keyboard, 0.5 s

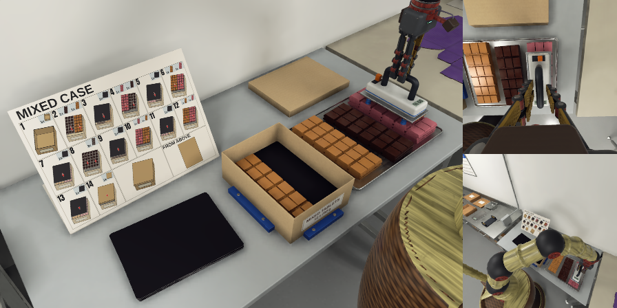R 463 614 969, 0 100 -1, 79 0 62, 29. Base. Camera 778, -1 69 72, 100 1 0

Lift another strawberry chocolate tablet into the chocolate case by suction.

> a13 f2 w17 i2 j2 z3
